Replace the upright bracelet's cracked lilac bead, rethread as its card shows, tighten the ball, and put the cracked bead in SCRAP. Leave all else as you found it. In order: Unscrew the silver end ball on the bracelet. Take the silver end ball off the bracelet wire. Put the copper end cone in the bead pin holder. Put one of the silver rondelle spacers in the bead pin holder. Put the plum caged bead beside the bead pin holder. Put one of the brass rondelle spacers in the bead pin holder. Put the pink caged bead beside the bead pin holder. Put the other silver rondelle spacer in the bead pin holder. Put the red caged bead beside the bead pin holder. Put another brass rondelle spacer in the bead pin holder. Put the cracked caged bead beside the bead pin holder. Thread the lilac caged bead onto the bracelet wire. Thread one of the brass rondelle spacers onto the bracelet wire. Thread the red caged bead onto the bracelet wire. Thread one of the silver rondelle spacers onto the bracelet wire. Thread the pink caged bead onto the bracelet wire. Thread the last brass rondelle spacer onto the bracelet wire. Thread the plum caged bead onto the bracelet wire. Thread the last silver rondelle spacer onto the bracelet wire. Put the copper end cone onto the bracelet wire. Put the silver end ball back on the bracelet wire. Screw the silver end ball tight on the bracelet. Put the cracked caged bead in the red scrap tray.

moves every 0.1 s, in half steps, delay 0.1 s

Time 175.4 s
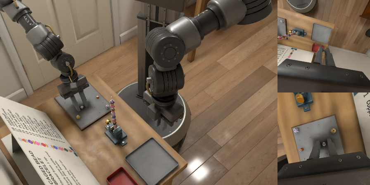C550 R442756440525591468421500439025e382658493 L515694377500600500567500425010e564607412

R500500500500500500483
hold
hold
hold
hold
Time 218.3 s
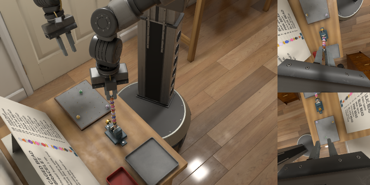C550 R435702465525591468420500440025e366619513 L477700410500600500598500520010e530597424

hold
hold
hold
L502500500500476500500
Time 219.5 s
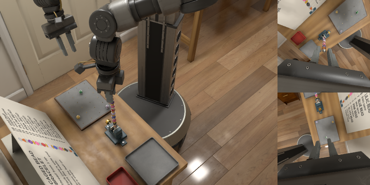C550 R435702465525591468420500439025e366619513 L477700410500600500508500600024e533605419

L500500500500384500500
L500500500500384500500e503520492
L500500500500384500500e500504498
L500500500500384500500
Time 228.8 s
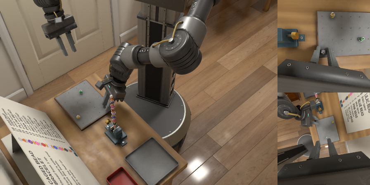C550 R435702465525591468420500439025e366619513 L466755440464591482456501590024e530657417

hold
L500500500500500500485
hold
hold
hold
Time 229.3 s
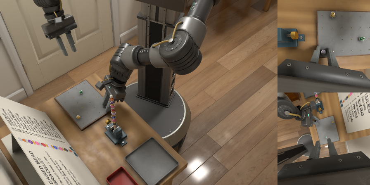C550 R435702465525591468420500439025e366619513 L466756440464591481456501590019e530657417

hold
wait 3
L502490500
L502478500
L506460497
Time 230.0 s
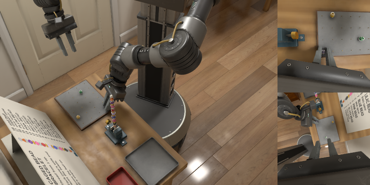C550 R435702465525591468420500439025e366619513 L466755440464591481456501590014e530657417

L515450496
L532452488
L549464483e546466476
L568478473e568476473
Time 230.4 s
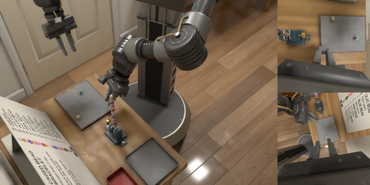C550 R435702465525591468420500439025e366619513 L470745439464591481456501590014e533650415

L583490467e589484470
L592494461e605486472
L592494452e614486478
L583494441e617490486
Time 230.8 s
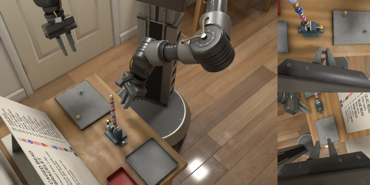C550 R435702465525591468420500439025e366619513 L485743433464591482456501590014e550646409

L572496431e612488492
L558498419e595486499
L547498408e582488504
L538500400e562486505
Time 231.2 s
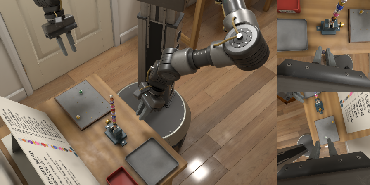C550 R435702465525591468420500439025e366619513 L501742417464591482456501590014e572643408

L527500397
L510502398
L494502400
L475506406
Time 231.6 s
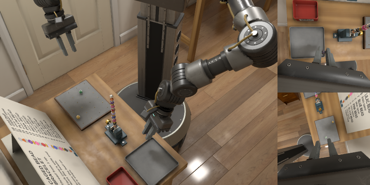C550 R435702465525591468420500440025e366619513 L506742399464591482456500590014e581641408

L458508411
L444508413
L435510414e417516500
L436510420e411518504
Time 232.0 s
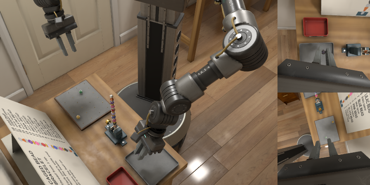C550 R435702465525591468420500440025e366619513 L497744377464592482456500590014e571644408

L442512427
L452514441
L462516454
L476514470
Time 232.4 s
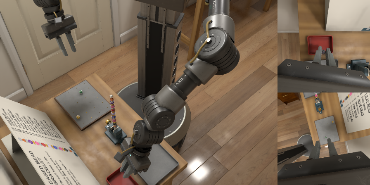C550 R435702465525591468420500440025e366619513 L485747363464592482456500590014e554649409

L486510484
hold
L500502500
hold
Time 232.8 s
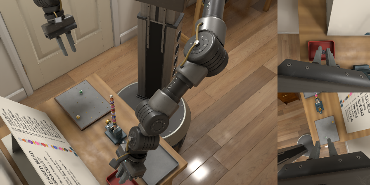C550 R435702465525591468420500439025e366619513 L483749360464591482456501590014e547652411

hold
hold
L500506500
L500514500
L500526500
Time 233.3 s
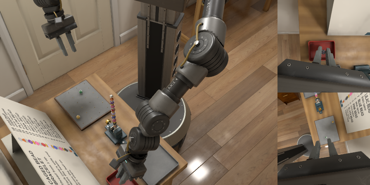C550 R435702465525591468420500439025e366619513 L483750360464591482456501590014e547653411

L500534500
L500536500
L500528500
L500518502
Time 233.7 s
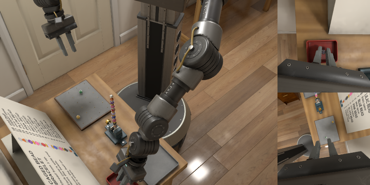C550 R435702465525591468420500440025e366619513 L483756360464591482456501590014e544658412

L500508500
hold
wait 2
L502500500500500500511
hold
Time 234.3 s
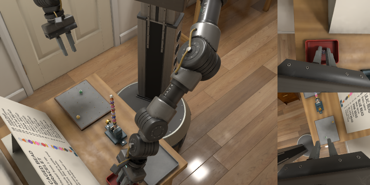C550 R435702465525591468420500439025e366619513 L483758360464591481456501590014e543660413

hold
hold
L500496500
L500488502
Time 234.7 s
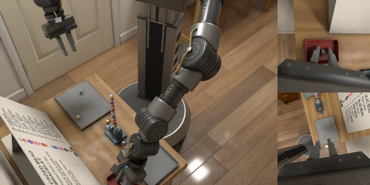C550 R435702465525591468420500439025e366619513 L483758360464591482456501590025e543660413

L502468502
L503444505
L507424507
L512412514
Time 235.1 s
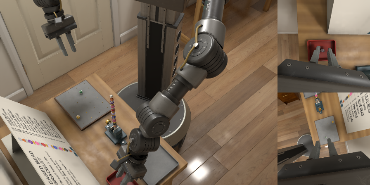C550 R435702465525591468420500439025e366619513 L483750360464591481456501590025e547655411

L514414516
L516426516502500500500
L512446514
L507466509
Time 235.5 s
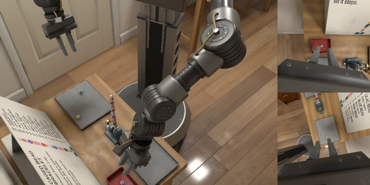C550 R435702465525591468420500439025e366619513 L486735363464591481456501590025e556641408

L505484505
L502494502
hold
hold
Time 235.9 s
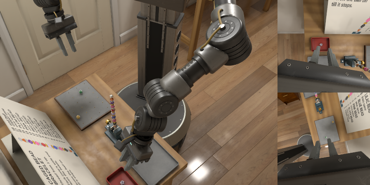C550 R435702465525591468420500440025e366619513 L487730364464591482456500590025e559637407

hold
hold
hold
hold
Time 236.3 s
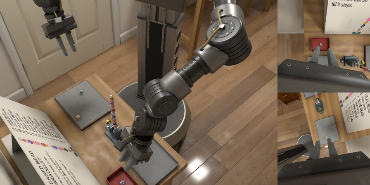C550 R435702465525591468420500439025e366619513 L487730364464591482456500590025e559637407

hold
hold
hold
hold
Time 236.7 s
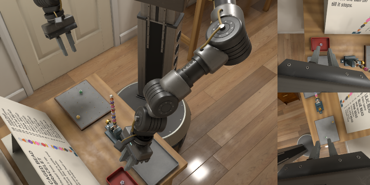C550 R435702465525591468420500439025e366619513 L487730364464591482456500590025e559637407

done
